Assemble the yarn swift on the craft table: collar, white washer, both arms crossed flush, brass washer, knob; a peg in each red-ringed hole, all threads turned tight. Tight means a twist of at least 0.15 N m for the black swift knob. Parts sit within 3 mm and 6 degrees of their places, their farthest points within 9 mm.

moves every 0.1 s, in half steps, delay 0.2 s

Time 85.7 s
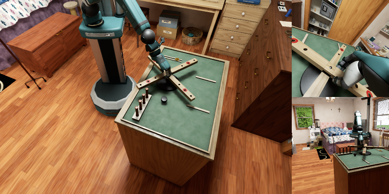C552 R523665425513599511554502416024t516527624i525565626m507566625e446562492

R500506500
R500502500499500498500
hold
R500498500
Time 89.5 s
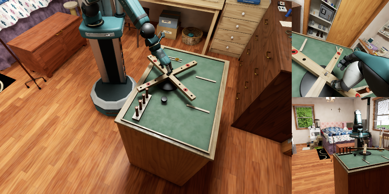C552 R524657425516598510554500416046t515515625i524579626m506573624e443559494

Rt500478498i494519497m500480458
Ri498511497m500491472
Ri497505498m501498488
Rm501499496
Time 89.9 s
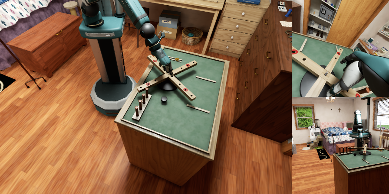C552 R524657425516598510554500416067t515492624i517603625m505544582e443559494

Rm501500498
R502500508t500515501i499489502
R509502522500496500500i500482499
R518508544500492500500t501513498i500484497
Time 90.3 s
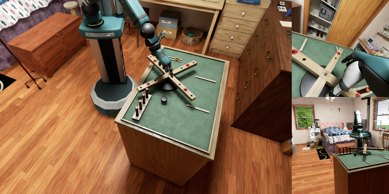C552 R524657425516598510554500416071t515489623i515605624m506543575e443559494

R528514562500490500500t501509492i500487488
R533518573500488500500t501512484i501488484
R534520579499486498500t500510485i501490487
R535520581499486498500t500507490i500498494
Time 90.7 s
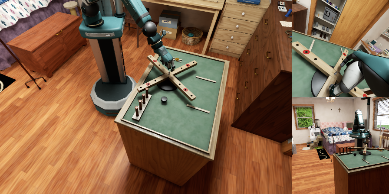C552 R528659435515598510558499419040t516508620i515582617m506543575e445558497

R535522581499486498500t500504496i500498499
R536524578499486498500t500503499
R536526578499486498500i501495499m500500499
R534528579500486500500i500499500
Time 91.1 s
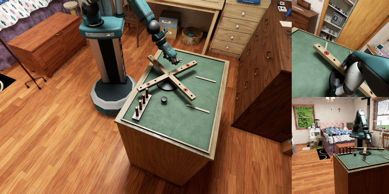C552 R535663451515598511567498425027t516517607i516576608m506543575e448557502

R534530579500486500500
R536532578501486497500
R535532576501486497500i500501500m500500501
R532536576499486498500
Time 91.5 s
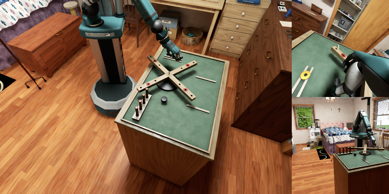C552 R543670469515598513575497434025t516519607i516574608m506544574e455560508

R531540574499486498500
R528540562499488498500
R521536545500492500500
R512524528
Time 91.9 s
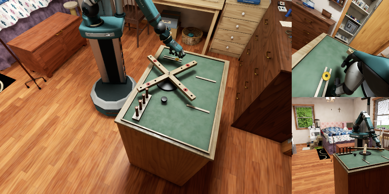C552 R549677482515598514580496441025t516519607i516574608m506543575e459563511

R504510512
R500502504500500500500
hold
hold
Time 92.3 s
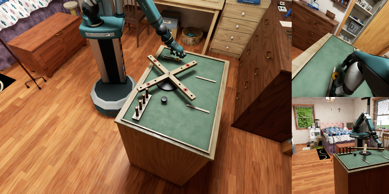C552 R551681486514598515582497443025t516519607i516574608m506543575e463566513

R500510500
R501520502
R501526502
R501528502
R498524501
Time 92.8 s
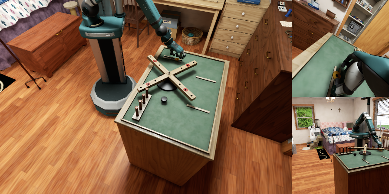C552 R551684486514598515582497443025t516519607i516574608m506543575e464567513

R500518500
hold
hold
Rt501500500
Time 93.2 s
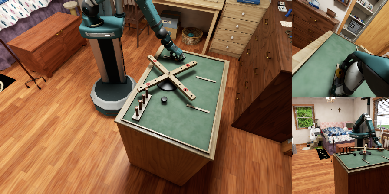C552 R552688487514598515582497443025t516519607i516574608m506543575e466570512

R499502498t501505500i500495500
hold
R500502500t501504500i501495500
Ri501495500
Ri500495500
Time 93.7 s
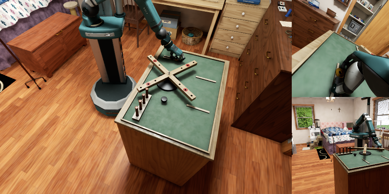C552 R551689487514598515582497443019t517523606i517570608m506543575e466571512

Rt500502500i500495500
Rt501503500i501495500
Rt501504500i501495500
Rt500501500i500499500m500500499
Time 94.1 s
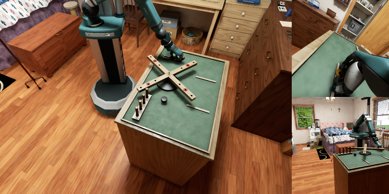C552 R552689487514598515582497443015t517524606i518565608m506543575e466571512

Rt500503499i500497498m500500498
R500498500m500500497
R500490500t501504498i501495498m500500497
R500482500t500504498m500500497
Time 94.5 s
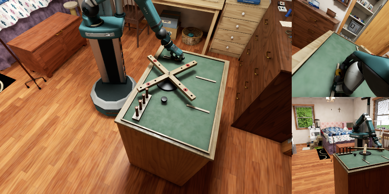C552 R552689487514598515582497443013t517525607i518564608m506544573e466571512

R499478498m500500497
R499474498
R500472500m500500497
R498478501500500500500
